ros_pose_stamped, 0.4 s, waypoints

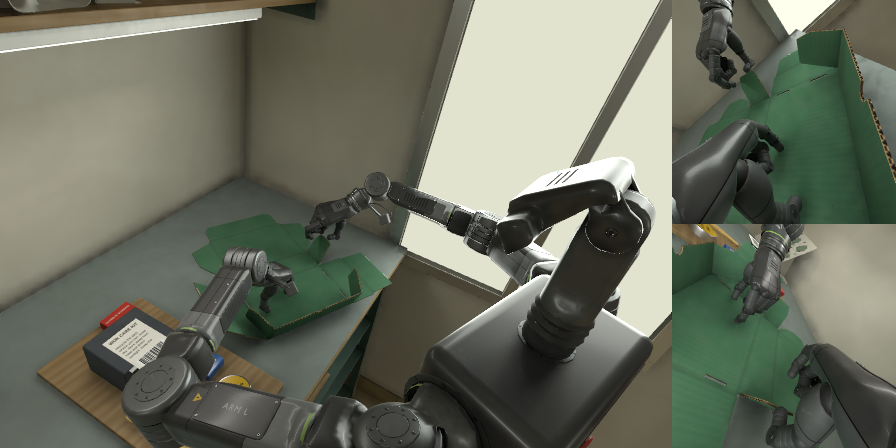R 617 -139 916, 20 19 -96, 21 95 23, 24, tips 16 21 105, 16 77 107, 6 44 74, -10 40 66, -22 39 60. L 522 52 864, 2 -2 -100, -41 91 -3, 40, tips 13 -11 119, 15 -88 123, 6 -44 75, -10 -40 66, -21 -39 60. Base. Camera -60 447 1621, 59 -56 -58, -60 -79 14
right_pose: {position: {x: 0.6169, y: -0.1385, z: 0.9164}, orientation: {x: 0.117, y: 0.984, z: 0.106, w: 0.089}}
right_gripper: {position: 0.0243}
right_thumb: {thumb_x: 0.0164, thumb_y: 0.0212, thumb_z: 0.1047}
right_index: {index_x: 0.0160, index_y: 0.0773, index_z: 0.1073}
right_middle: {middle_x: 0.0063, middle_y: 0.0439, middle_z: 0.0743}
right_ring: {ring_x: -0.0100, ring_y: 0.0404, ring_z: 0.0664}
right_little: {little_x: -0.0217, little_y: 0.0390, little_z: 0.0600}
left_pose: {position: {x: 0.5222, y: 0.0524, z: 0.8639}, orientation: {x: -0.210, y: 0.978, z: -0.013, w: 0.007}}
left_gripper: {position: 0.0402}
left_thumb: {thumb_x: 0.0132, thumb_y: -0.0105, thumb_z: 0.1195}
left_index: {index_x: 0.0154, index_y: -0.0879, index_z: 0.1231}
left_middle: {middle_x: 0.0062, middle_y: -0.0436, middle_z: 0.0746}
left_ring: {ring_x: -0.0098, ring_y: -0.0399, ring_z: 0.0660}
left_little: {little_x: -0.0214, little_y: -0.0389, little_z: 0.0597}
base: {forward: 0.0000, left: 0.0000, turn_left: 0.000}

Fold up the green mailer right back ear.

right_pose: {position: {x: 0.6168, y: -0.0729, z: 0.9204}, orientation: {x: 0.103, y: 0.967, z: 0.217, w: 0.084}}
right_gripper: {position: 0.0273}
right_thumb: {thumb_x: 0.0176, thumb_y: 0.0182, thumb_z: 0.1055}
right_index: {index_x: 0.0159, index_y: 0.0773, index_z: 0.1072}
right_middle: {middle_x: 0.0066, middle_y: 0.0439, middle_z: 0.0732}
right_ring: {ring_x: -0.0096, ring_y: 0.0405, ring_z: 0.0659}
right_little: {little_x: -0.0210, little_y: 0.0383, little_z: 0.0596}
left_pose: {position: {x: 0.5195, y: 0.0541, z: 0.8475}, orientation: {x: -0.208, y: 0.978, z: -0.001, w: 0.001}}
left_gripper: {position: 0.0406}
left_thumb: {thumb_x: 0.0127, thumb_y: -0.0110, thumb_z: 0.1200}
left_index: {index_x: 0.0165, index_y: -0.0879, index_z: 0.1234}
left_middle: {middle_x: 0.0059, middle_y: -0.0435, middle_z: 0.0744}
left_ring: {ring_x: -0.0099, ring_y: -0.0405, ring_z: 0.0663}
left_little: {little_x: -0.0212, little_y: -0.0390, little_z: 0.0597}
base: {forward: 0.0000, left: 0.0001, turn_left: 0.001}
